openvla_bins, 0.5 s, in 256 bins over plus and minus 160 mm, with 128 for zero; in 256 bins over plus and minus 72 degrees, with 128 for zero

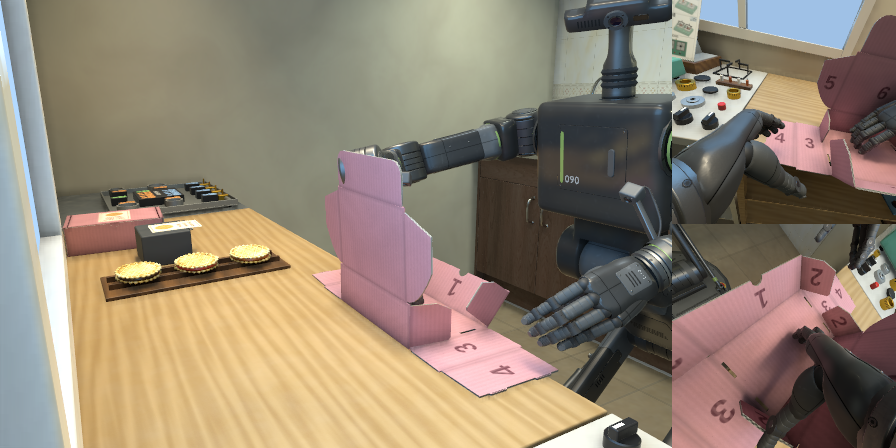R 81 117 968, -21 85 48, 62 50 -60, 96, tips 15 -37 106, 21 129 107, 3 130 108, -12 131 104, -31 124 84. L 299 127 761, -61 55 57, 64 -8 76, 94, tips 15 8 124, 21 -101 126, 4 -101 125, -12 -102 122, -28 -101 104. Base. Camera 1223, -3 -97 -24

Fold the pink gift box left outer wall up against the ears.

128 128 128 128 128 128 255 128 128 128 128 128 128 128 128 128 128 128 128 128 128 128 168 153 122 83 123 148 249 128 128 128 128 128 128 128 128 128 128 128 128 128 128 128 128 128 128
